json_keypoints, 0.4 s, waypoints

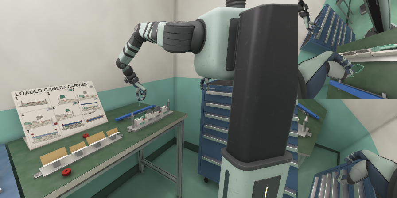R 447 -153 182, 0 0 -100, 100 0 0, 46, tips 13 10 105, 20 69 105, 5 68 105, -8 34 56. L 479 301 141, 1 15 -99, 19 97 15, 1, tips 13 -31 104, 20 -45 105, 5 -46 105, -8 -35 50. Base. Camera -467 443 391, 95 -20 -25, -22 -98 -4
{"right": {"points": [447.1, -152.5, 301.5, 414.0, -152.7, 181.6, 479.7, -152.7, 181.5], "thumb": [12.7, 10.1, 104.6], "index": [19.7, 68.5, 105.3], "middle": [5.1, 68.3, 105.3], "ring": [-8.3, 33.8, 56.0]}, "left": {"points": [477.4, 283.2, 259.4, 481.0, 311.3, 142.3, 477.1, 290.8, 139.1], "thumb": [12.6, -31.5, 104.2], "index": [19.7, -44.8, 105.5], "middle": [4.9, -45.7, 105.1], "ring": [-8.3, -34.9, 49.9]}, "base": [0.0, 0.0, 0.000]}

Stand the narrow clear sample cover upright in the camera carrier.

{"right": {"points": [446.9, -151.8, 301.6, 413.9, -151.9, 181.7, 479.6, -151.9, 181.6], "thumb": [12.8, 9.6, 104.6], "index": [19.7, 68.3, 105.0], "ring": [-8.3, 33.6, 55.5]}, "left": {"points": [520.5, 222.0, 260.4, 530.4, 237.6, 141.4, 518.8, 221.4, 140.0], "thumb": [12.9, -36.6, 103.3], "index": [19.9, -42.3, 104.4], "middle": [4.8, -43.6, 104.1]}, "base": [0.4, -0.2, 0.000]}
